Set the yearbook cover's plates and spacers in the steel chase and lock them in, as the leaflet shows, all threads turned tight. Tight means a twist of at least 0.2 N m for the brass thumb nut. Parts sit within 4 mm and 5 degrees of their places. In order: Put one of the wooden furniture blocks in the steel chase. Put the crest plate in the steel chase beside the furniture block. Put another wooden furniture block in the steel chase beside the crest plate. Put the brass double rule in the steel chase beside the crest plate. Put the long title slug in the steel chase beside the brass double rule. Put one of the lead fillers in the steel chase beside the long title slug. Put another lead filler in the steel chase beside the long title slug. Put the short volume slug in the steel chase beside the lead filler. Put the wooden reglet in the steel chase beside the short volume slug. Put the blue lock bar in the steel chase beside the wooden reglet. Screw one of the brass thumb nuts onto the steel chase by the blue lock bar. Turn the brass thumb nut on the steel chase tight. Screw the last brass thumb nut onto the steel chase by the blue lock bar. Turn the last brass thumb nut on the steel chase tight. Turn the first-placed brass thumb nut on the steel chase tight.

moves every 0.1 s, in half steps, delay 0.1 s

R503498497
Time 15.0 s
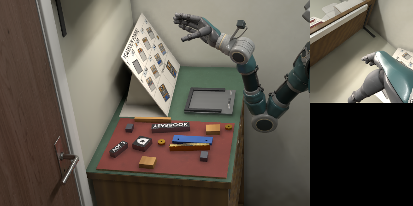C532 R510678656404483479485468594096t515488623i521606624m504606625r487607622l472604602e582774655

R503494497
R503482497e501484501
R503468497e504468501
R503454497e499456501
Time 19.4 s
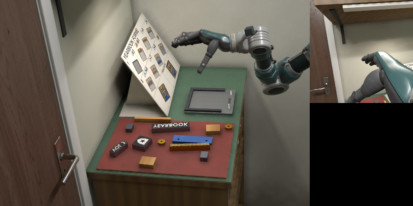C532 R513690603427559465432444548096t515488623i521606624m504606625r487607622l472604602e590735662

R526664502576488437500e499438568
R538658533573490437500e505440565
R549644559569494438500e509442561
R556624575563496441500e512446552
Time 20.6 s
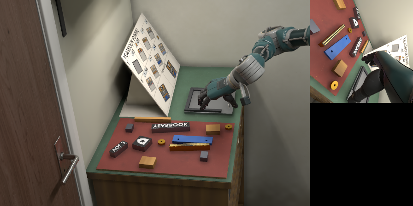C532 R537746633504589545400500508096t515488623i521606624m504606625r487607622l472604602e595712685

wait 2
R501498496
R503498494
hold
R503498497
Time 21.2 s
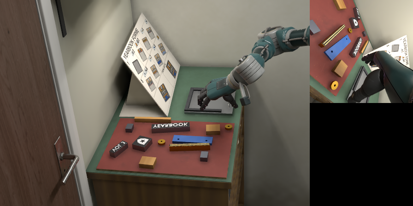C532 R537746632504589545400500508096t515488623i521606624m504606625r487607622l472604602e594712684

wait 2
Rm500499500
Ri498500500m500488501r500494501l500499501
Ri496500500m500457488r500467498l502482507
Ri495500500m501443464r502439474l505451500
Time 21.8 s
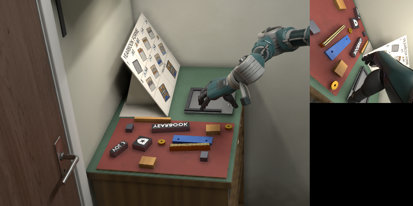C532 R537746632504589545400500508093t515488623i519606624m504586624r487594623l472599605e594712684

Rm502459455r502447453l507439474
Ri498500500m502483468r504473453l505459452
Rm501496487r501494475l503486463
Rm500498493r500499493l500500482
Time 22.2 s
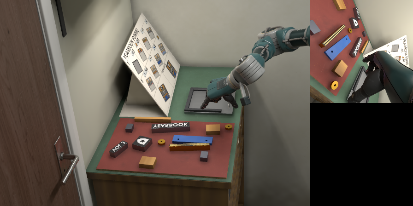C532 R537746632504589545400500508072t515488623i515605624m506544579r490540571l478538565e594712684

Rr500500498
R500504497t500505501i500496501m500500497r500501496l501501497
R497512497
R494518497t500505501i500495501
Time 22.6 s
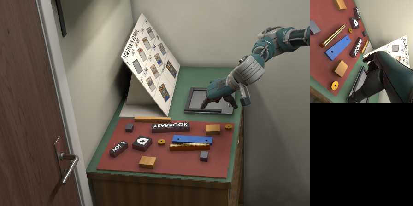C532 R537747632504589545400500508066t515492624i515602625m506544574r490540567l479539560e594713684

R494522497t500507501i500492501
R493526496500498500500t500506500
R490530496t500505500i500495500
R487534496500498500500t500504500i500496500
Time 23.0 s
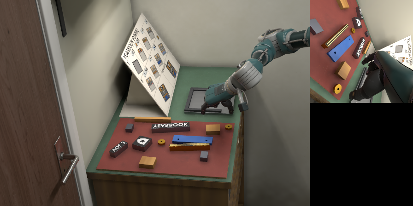C532 R535753632503589545400500507054t515499624i515594626m506544574r490541567l479539560e595715683

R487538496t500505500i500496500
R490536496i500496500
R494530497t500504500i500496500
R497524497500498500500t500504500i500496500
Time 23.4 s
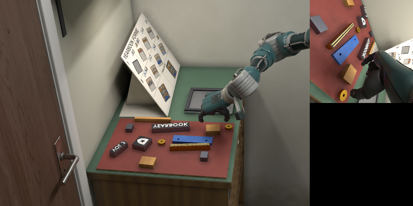C532 R532760631503589545400500507047t515504625i516588626m506544574r490541567l479539560e595718682

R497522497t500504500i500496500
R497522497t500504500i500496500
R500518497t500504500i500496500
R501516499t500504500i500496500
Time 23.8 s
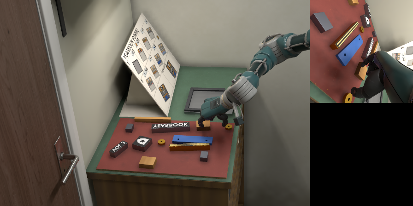C532 R531765631503589545400501506039t515509625i516583626m506544574r490541567l479539560e596719681

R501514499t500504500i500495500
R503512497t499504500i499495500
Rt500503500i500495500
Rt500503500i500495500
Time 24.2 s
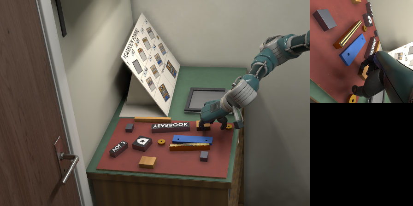C532 R531768631503589545400501506032t515514625i515577626m506544574r490541567l479539560e597720681

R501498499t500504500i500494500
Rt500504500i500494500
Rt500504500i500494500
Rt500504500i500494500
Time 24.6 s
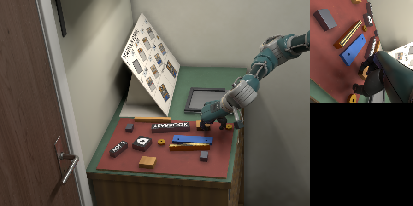C532 R531768631503589545400501506024t515518625i515570626m506544574r490541567l479539560e597720681

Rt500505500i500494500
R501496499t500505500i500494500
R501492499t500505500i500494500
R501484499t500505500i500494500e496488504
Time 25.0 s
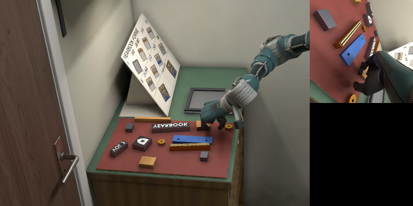C532 R531767631503589545400501506014t515524625i516563626m506544574r490541567l479539560e596720681

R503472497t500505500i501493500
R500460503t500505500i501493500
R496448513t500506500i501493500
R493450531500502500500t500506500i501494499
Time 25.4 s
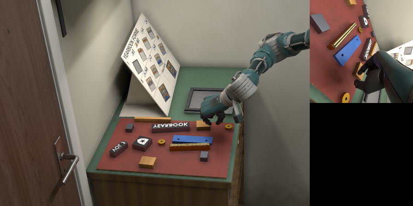C532 R531759633503589545400501506004t515530625i516555626m506544574r490541567l479539560e596716683

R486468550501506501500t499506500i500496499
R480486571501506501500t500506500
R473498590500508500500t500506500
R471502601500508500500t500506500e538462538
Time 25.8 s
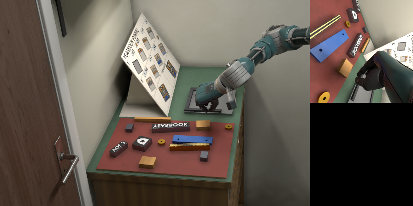C532 R526755647505589545401501511000t515537625i517551625m506544574r490541567l479539560e601711689

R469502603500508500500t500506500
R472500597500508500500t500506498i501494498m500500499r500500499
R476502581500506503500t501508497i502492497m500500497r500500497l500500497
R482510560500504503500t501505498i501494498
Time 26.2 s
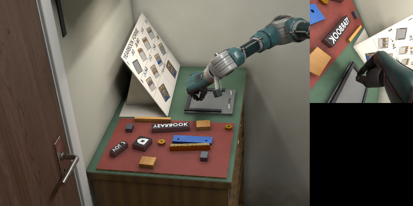C532 R520756668508589544401501516000t515540625i517551625m506544573r490541566l479539559e607705694

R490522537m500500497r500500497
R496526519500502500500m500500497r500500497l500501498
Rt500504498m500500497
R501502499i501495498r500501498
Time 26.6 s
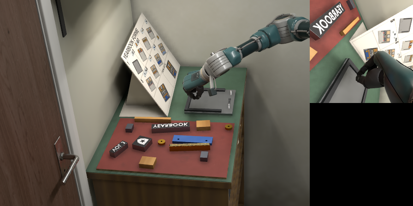C532 R518761674509589544402501518000t515540625i517551625m506544569r490540562l479540555e608705695

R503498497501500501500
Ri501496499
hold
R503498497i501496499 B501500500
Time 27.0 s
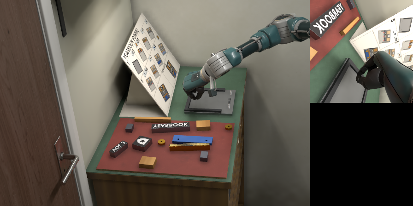C532 R518761674508589544402500518000t515540624i517551626m506544568r490541561l479540555e608705695

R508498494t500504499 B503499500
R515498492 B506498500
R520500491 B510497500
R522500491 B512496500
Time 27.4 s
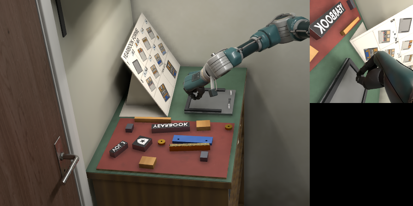C532 R519761674508589544402500518000t515539624i518550625m506544568r490541561l479540555e607705696

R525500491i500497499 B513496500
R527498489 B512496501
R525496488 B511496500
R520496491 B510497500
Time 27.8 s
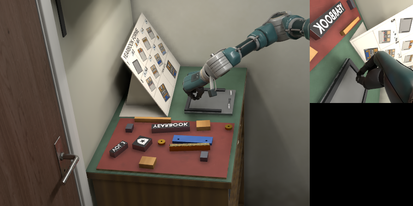C532 R518761674508589544402500518000t515539624i517551625m506544568r490541561l479540555e605704699

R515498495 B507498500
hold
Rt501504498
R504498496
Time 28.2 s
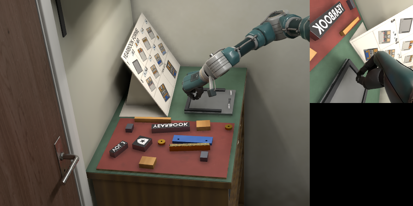C532 R518761674508589544402500518000t515539624i517551625m506544568r490541561l479540555e604704700

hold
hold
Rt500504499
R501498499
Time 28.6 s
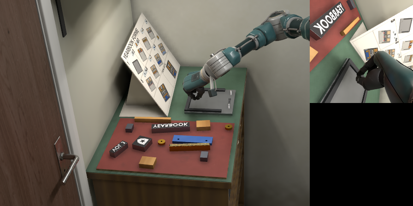C532 R518761674508589544402500518000t515539624i517551625m506544568r490541561l479540555e604704700

hold
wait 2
R503486494500494500500t500502499i500499499
R504476487500486500500t500490501i499512502m500500502r500500501l501500501
R506478479500474500500t500473501i498531502m500500504r500499503l501499503
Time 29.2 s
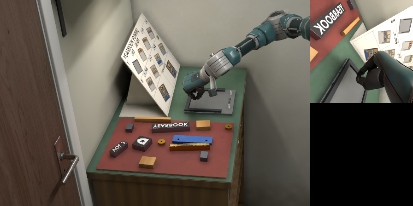C532 R518759673507589544401500515000t515538624i517551625m506544568r490541561l479540555e605702701

R509490473500462500500t500465500i498537500m500500505r500499505l500499504
R512498464500450500500i499528498m500499503r500499503
R513498457500440500500i500513498m500500502r500500502
R513498451500432500500
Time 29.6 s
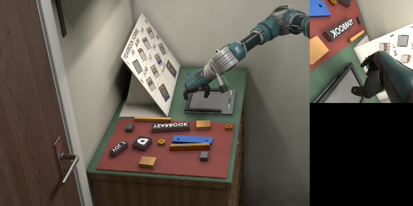C532 R520757667493589545401501484047t515504624i515590626m506543573r490540566l479539559e611698704

R513498451500430500500t500499500
R513500451500430500500
R511500453500430500500i500499500
R513498454499430499500t501501500
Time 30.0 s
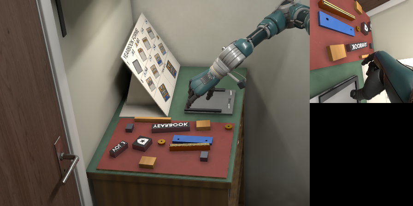C532 R521757657472589536422502437050t515502624i515591625m506544574r490540566l479539559e616693706

R513498454499430499500
R510498457497432500500t500501500
R509498459497434500500
R507498460499442501500
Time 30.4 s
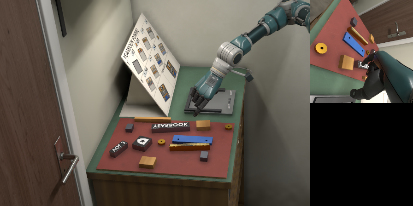C532 R523757647459589518463502407049t515503624i515591625m506544574r490540566l479539559e615691706

R506500464499450501500
R505508474499462501500
R504518481500474500500e483510495
R504516490e487504496
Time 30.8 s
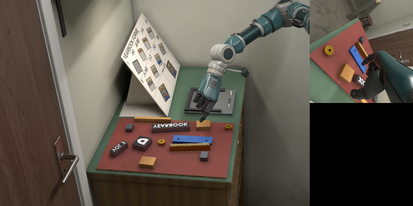C532 R524758640454589503495501400049t515503624i515591625m506544574r490540566l479539559e611693705

R501506496500496500500
hold
hold
R503498497
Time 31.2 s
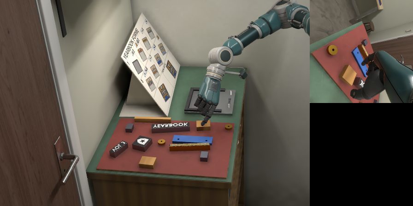C532 R524760640454589501499501400049t515503624i515591625m506544574r490540566l479539559e611694705

hold
R503502497t500506500i500495500
R504510498
R504516498t500505500i500495500
R504518498t500505500i500495500
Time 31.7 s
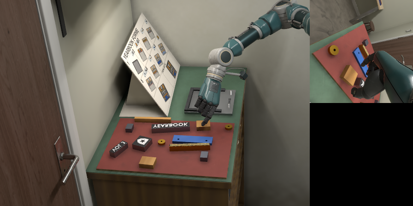C532 R524762640454589501499501400041t515509624i515586625m506544574r490540566l479539559e611694705

R504518498t500505500i500495500
R504518498t500504500i500495500
R504518498t500503500i500495500
R503516497t500503500i500495500
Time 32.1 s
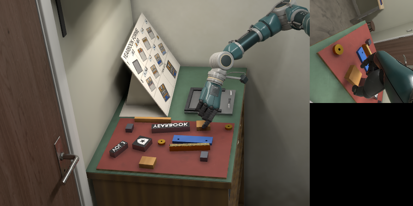C532 R525766640454589501499501400033t515514624i515579626m506544574r490540566l479539559e611695704

R503512497t500504500i500495500
R503506497t500504500i500495500
Rt500504500i499495500
Rt500504500i499495500
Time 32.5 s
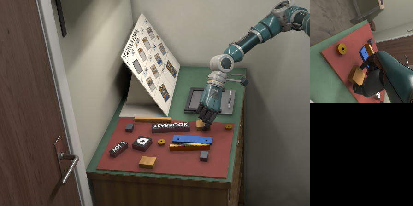C532 R525768640454589501499501400025t515518624i515573626m506544574r490540566l479539559e610696704

Rt500499500i500499500
Rt501507499i502492498m500500499r500500499
Rt501515497i502485496m500500497r500500497l501500497
Rt501521496i502480495
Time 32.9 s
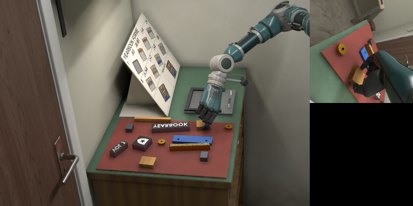C532 R525768640454589501499501400023t515519624i516571625m506544573r490540565l479539559e610696704

R500500497m500500497r500500497
R500498497t502521495m500500497r500500497l501500498
R503492497m500500497r500500497l501500498
R503482497m500500497r500500497l500500498
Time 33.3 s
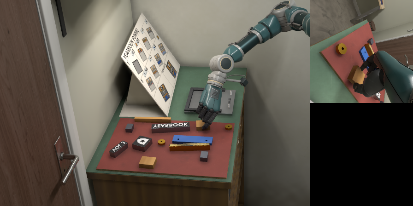C532 R525768640454589501499501400022t515520624i515571625m506544569r490540561l480539555e610696704

R503470497t502519496i503480495m500500497r500500497l500500498
R500458503501502499500
R499446516m500500497r500501498l500501498
R497448535501506501500
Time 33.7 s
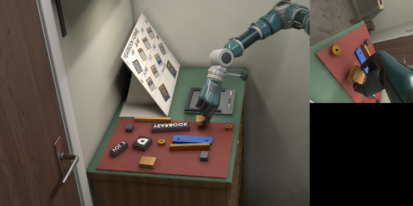C532 R524759642455589502497502400022t515520624i515571625m506544565r491540558l479540553e612693705

R495470558500508500500
R491488580500510500500m500501498r499501499l500501499
R488500598500512500500
R486502599500514500500
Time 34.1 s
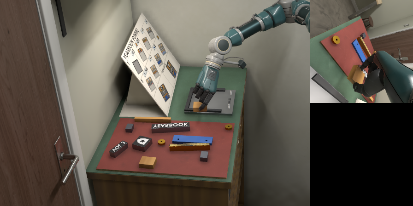C532 R522756658455589506490501400023t515520624i515571625m506545563r490541557l478541551e618688707

R489504588501512501500r500501499l500501499
R492512567501510501500
R496524543
R499526521500504500500
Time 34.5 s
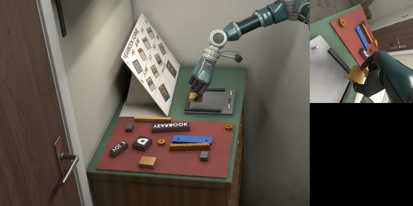C532 R520759674456589509483501401023t515520624i515571625m506545562r490542556l478542551e620688707

R502514507
hold
hold
hold
R503504497
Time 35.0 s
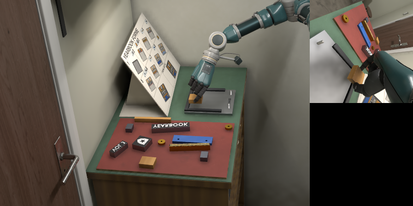C532 R520761675456589509482501402023t515520624i515571625m506545562r490542556l478542551e619688707

R504510496
R504516496
R503518497
R500518497
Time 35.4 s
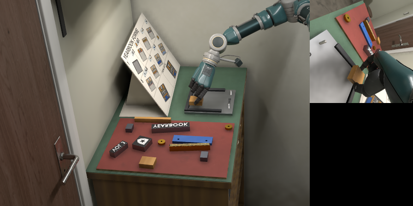C532 R521764675456589509482501402023t515520624i515571625m506545562r490542556l478542551e619689707

R501516496
R500512494
R498506493
hold
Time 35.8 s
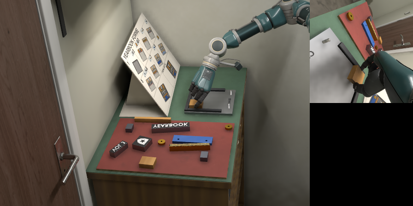C532 R520767674456589509482501402023t515520624i515571625m506545562r490542556l478542551e618691706

R497498497
hold
R500498497
hold
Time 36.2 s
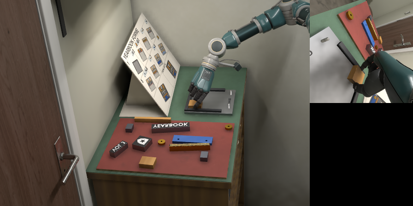C532 R520767674456589509482501402023t515520624i515571625m506545562r490542556l478542551e617691706

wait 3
R503498497
hold
hold
R503500497t501515497i502485496r500501500
Rt500505499i500495499r500501500
Rt500499500i500501500r500499500
R503494497t500499500i500501500r500499500
R503478497t500499500i500502500
